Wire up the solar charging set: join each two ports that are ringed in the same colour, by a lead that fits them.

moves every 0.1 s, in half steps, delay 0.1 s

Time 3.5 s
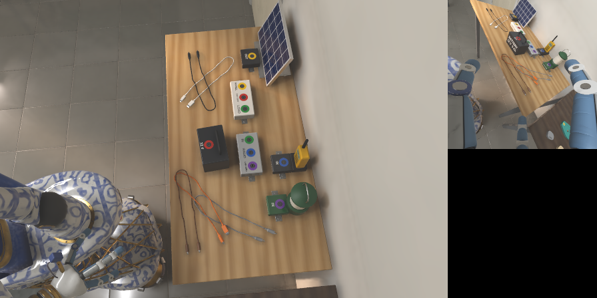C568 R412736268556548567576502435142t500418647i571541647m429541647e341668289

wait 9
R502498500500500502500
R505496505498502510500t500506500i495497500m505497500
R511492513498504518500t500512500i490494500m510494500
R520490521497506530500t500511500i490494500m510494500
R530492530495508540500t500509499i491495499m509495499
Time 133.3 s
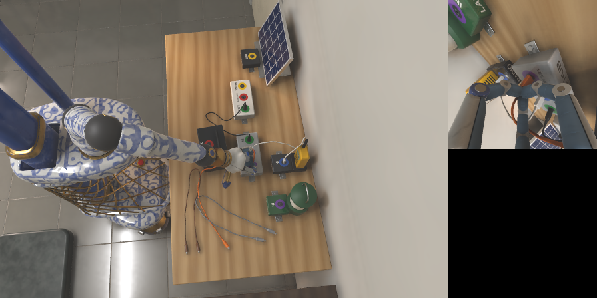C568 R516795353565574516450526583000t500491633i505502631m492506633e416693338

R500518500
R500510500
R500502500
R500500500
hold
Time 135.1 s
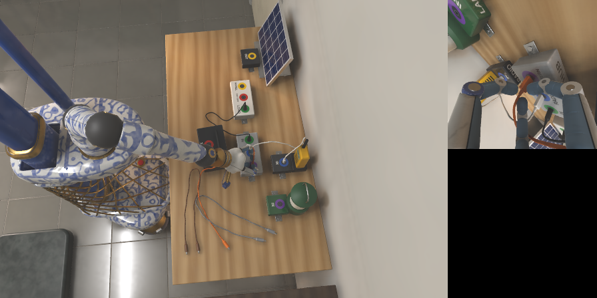C568 R516795353565575516450525583018t500484632i514508632m484509632e416692340

Rm500500501
hold
hold
R496494498
R492486499
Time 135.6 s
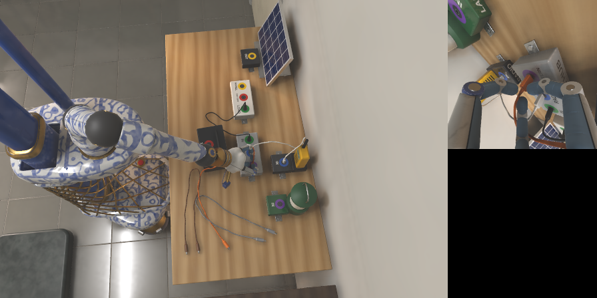C568 R516794353565575516450525583017t500484632i514508632m485508633e416691340

R488480497m500500501
R484476497t500497500i503501500m497502500
R478468496t500496500i504502500m495503500
R475462494498498500500t500496500i503502500m494504500
R477456492488490499500m497501500
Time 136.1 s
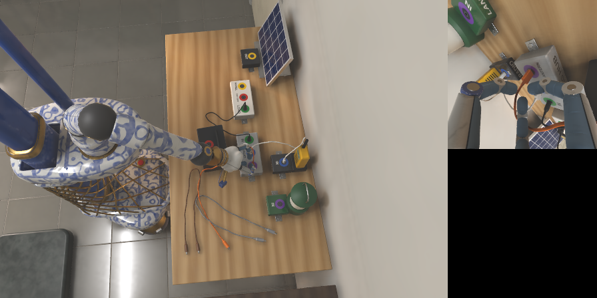C568 R512788352565575516450526583023t500481632i517509632m483510633e411684346

R483454487474480498500m499500500
R486452479460468499500m501499500
R490454473450460500500
R493456466444454501500
R497460460442452501500
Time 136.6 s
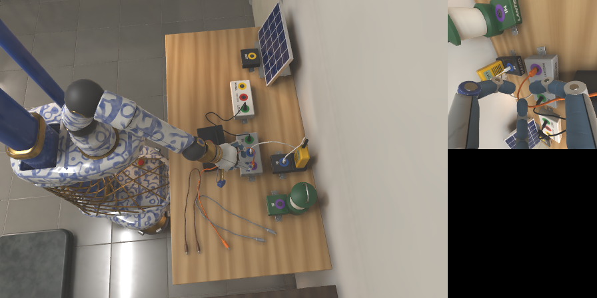C568 R508776346562578508432549555025t500479632i518510632m482510633e405677358

R496464454442450503500
R497468448444450505500
R497474442444448507500
R498480436446448507500e496504482
R500488432448448506500e500508472
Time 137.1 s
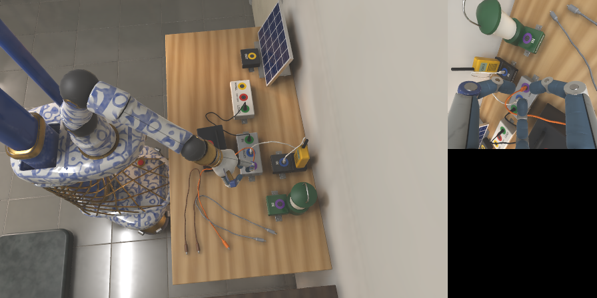C568 R507768333559581496419558489025t500479632i518510632m482510633e404676359

R500494430451446508500e503510468
R500504432451446510500e507512465
R500512428451446510500
R500520428453444510500
R502526432455444510500
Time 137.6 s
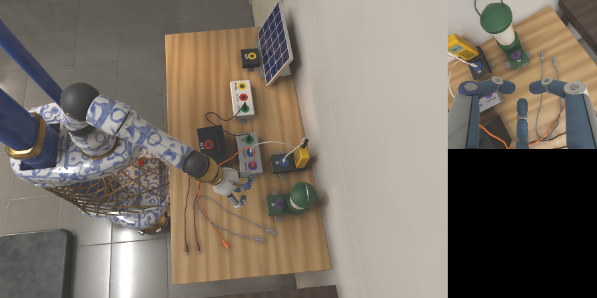C568 R507768314556582488437533430025t500479632i518510632m482510633e405680349

R502534434457444510500
R503540440457444510500
R505548443457442510500
R508552449459442510500
R508560453461444509500
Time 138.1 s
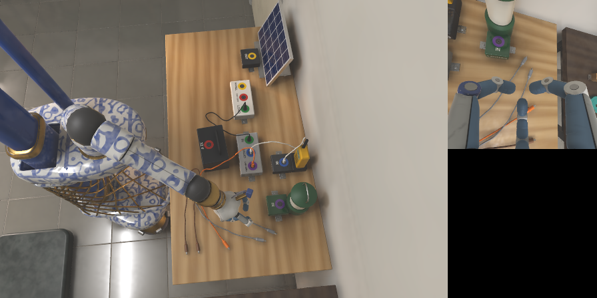C568 R508779298555582486482495402025t500479632i518510632m482510633e408689335

R507562459465450509500
R511562469474462506500
R514558477484474503500
R513546487492486503500
R509532493
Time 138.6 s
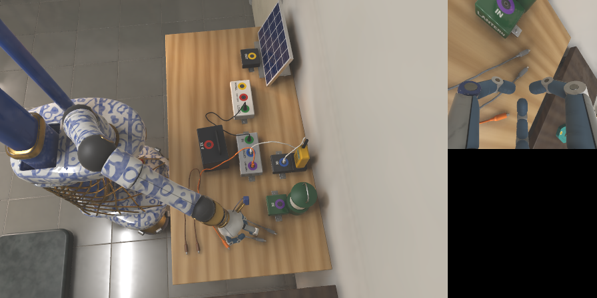C568 R511795289555582487518472406025t500479632i518510632m482510633e412701324

R506516497
hold
hold
hold
R508516497498498498500
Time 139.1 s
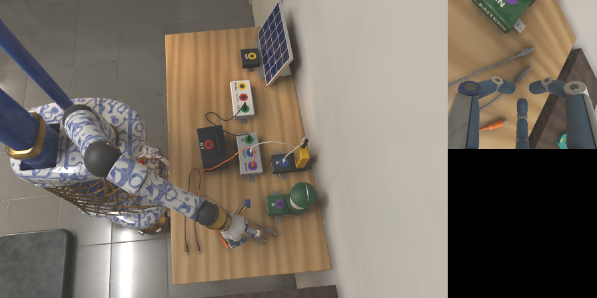C568 R512798288555582487519472406025t500479632i518510632m482510633e413703324

R515534493498494498500
R521544490500494500500
R521542490500496500500
R522534494
R518526496
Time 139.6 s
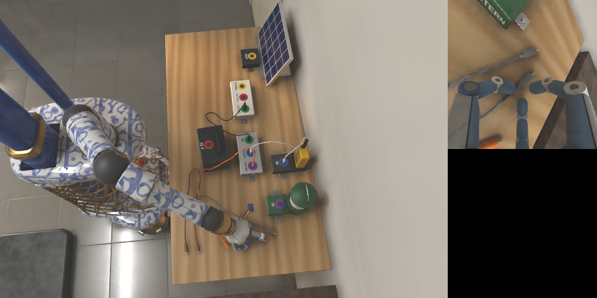C568 R517807287556582488523471407025t500479632i518510632m482510633e418712320

R514520499
R510514499
hold
hold
R504508498t500499501
R504510498t500502501i498499500m503499500
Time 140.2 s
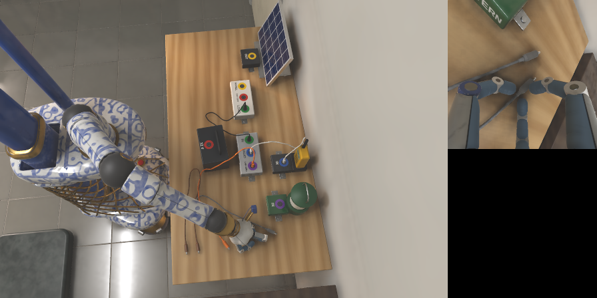C568 R519810286556582489523472407025t500480632i518510632m482510633e420715320

Rt500504501i496497500m504497500
R502510498498500498500t500504501m504497500
R502510498t500504501i496497500m504497500
Rt500504501i496498500m504497500
Ri496498500m504497500
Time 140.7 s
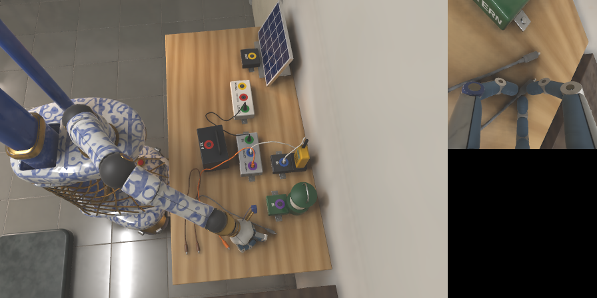C568 R519810287556582489523472407015t500484632i514508633m487508633e420715320

Rt500504501i496498500m504497500
Rt500504500i498499500m504497500
Rt500505500i500501500m500500499
Rt500500499i499500500m501499499
Rt500503497i495498497m505497496
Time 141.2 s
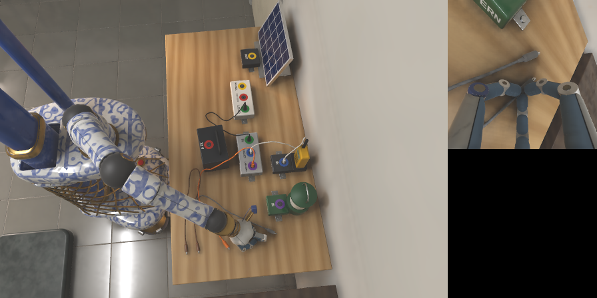C568 R519810286557581488523471407007t500490633i512506633m490506633e420715320

Ri494497497
hold
Ri496498499
Ri498498500
hold
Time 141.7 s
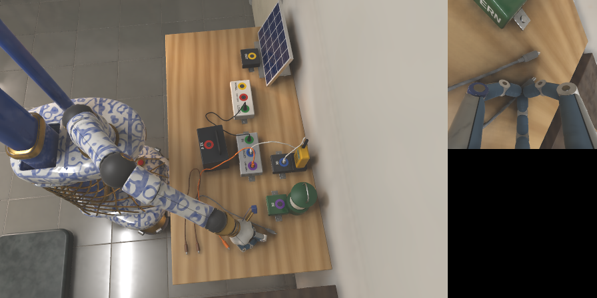C568 R520810286557581488523471407005t500489632i509505630m491506633e420715320

hold
R500500500
R500492500i499499501m505496496
R500484500
R498474500t500504497m505495496
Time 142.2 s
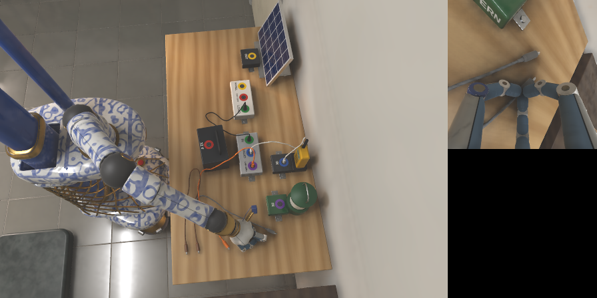C568 R520809286557582488523471407005t500489632i509505631m491506633e420714320

R493456493496506502500i496498497m506496496
R483440483492516505500t500505497e497450534
R465440469489530507500i495497496m507495495
R444454451487538507500
R426474434490538503500t500506497i496498498m507494494
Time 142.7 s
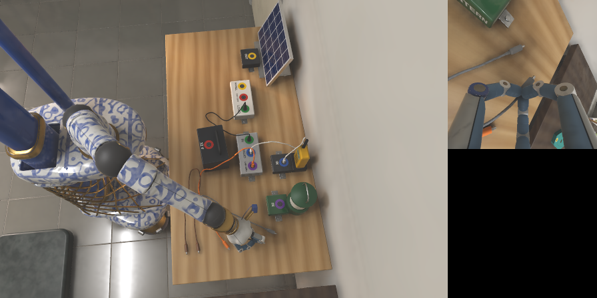C568 R515798282552582478513467407002t500490632i506503629m492506632e419705327

R411490421496536498500t500506496m508494493
R412490429505534494500m507494494
R425484448509530491500t500505497i497499499m507494495
R455510472509522493500i498499499m506495495
R483546489510514495500
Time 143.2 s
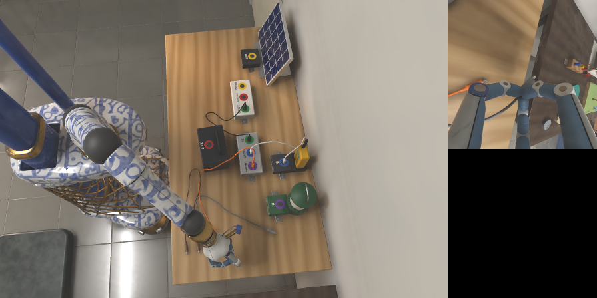C568 R495793265545581462483466407001t500491632i506503629m492506633e413696331

R500554498506508497500m507494495
R500536500
R500516502
R500506500
hold
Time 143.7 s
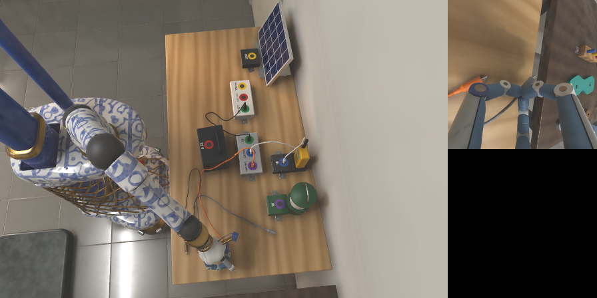C568 R493802264544582463476471408001t500491632i506503630m493506633e416700328

hold
R500514500
R502528500502498500500
R502530500
R500520500
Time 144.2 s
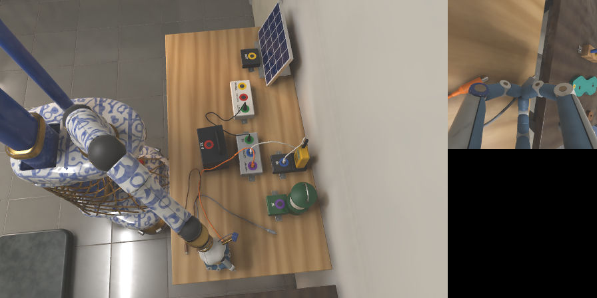C568 R493806264544582464476472407001t500491632i506503630m493506633e416703326

R498512500
R498508500t500505497i497499499
Rt500501498i501501500m502497496
Rt500494500i507504502m495501499
Rt500489501i511507503m490504500
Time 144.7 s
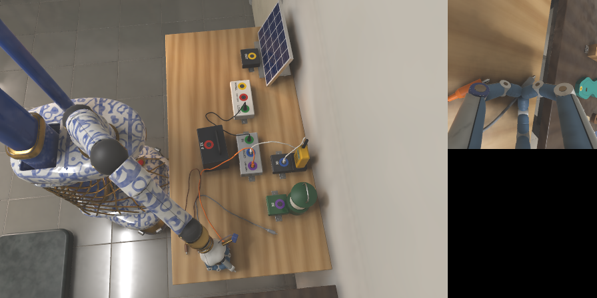C568 R493809264544582464476472407002t500490632i506503630m492506633e417704326

Rt500489501i511507503m490505500
Rt500494500
Ri503502500m497501500
hold
hold
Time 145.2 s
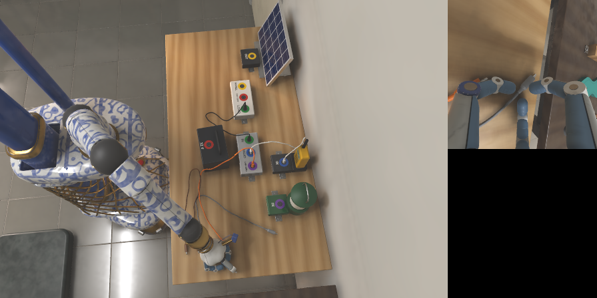C568 R493809264544582464476472407025t500480632i518510633m482510632e417704326

hold
hold
R496494504
R493486507
R487472511
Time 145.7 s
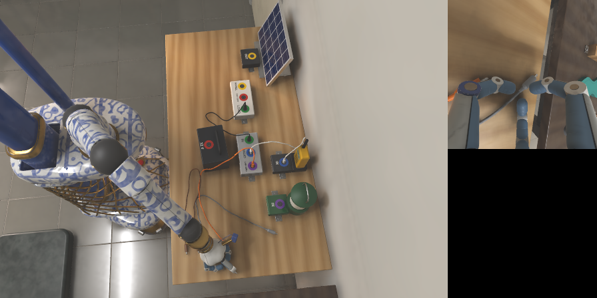C568 R492808264544582464476472407025t500480632i518510632m482510632e416702327

R481462516
R478460520
R477462518
R483470514
R489476511
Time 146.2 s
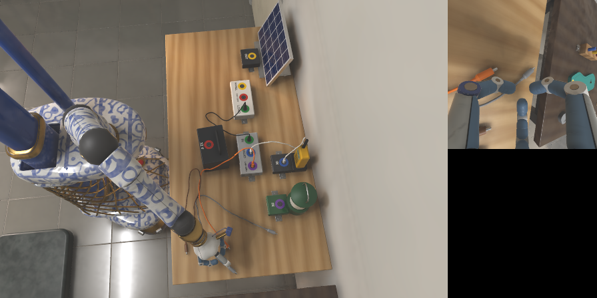C568 R487799268545582463476471407025t500480632i518510632m482510632e411694331

R495488506
hold
hold
hold
R492484505502508498500
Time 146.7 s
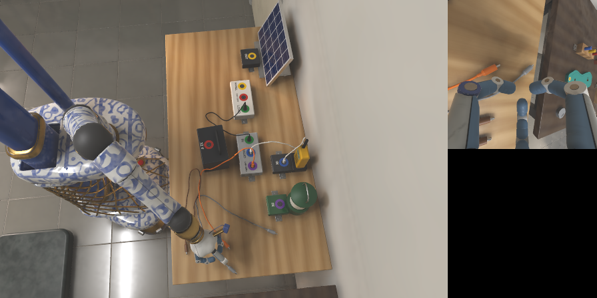C568 R486797269544582464476472407025t500480632i518510632m482510632e410692332

R481468514506518497500
R458466530508528497500
R438476546508534497500
R419488557506538497500
R409498564504542502500
